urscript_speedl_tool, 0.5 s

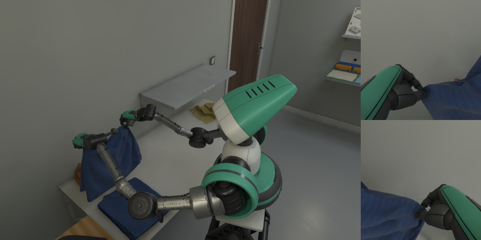R -306 751 1139, -31 93 22, -76 -38 52, 0, tips 16 51 123, 14 69 125, 6 46 63, -10 43 56, -22 42 51. L -461 750 956, -28 93 26, 68 38 -63, 0, tips 16 -51 123, 15 -66 125, 6 -45 64, -10 -42 56, -22 -42 51. Base. Camera 1170, -1 53 85, 100 2 0

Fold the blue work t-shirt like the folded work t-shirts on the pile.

speedl(in_tool([-0.002, 0.040, -0.040, -0.04, 0.00, 0.00]), a=5) # right
rq_move(255) # right
set_thumb([0.000, 0.000, 0.000]) # right
set_index([0.000, 0.000, 0.000]) # right
set_middle([0.000, 0.000, 0.000]) # right
set_ring([0.000, 0.000, 0.000]) # right
set_little([0.000, 0.000, 0.000]) # right
speedl(in_tool([-0.001, -0.040, -0.038, 0.03, 0.00, 0.00]), a=5) # left
rq_move(255) # left
set_thumb([0.000, 0.000, 0.000]) # left
set_index([0.000, 0.000, 0.000]) # left
set_middle([0.000, 0.000, 0.000]) # left
set_ring([0.000, 0.000, 0.000]) # left
set_little([0.000, 0.000, 0.000]) # left
set_base([0.000, 0.000, 0.000])
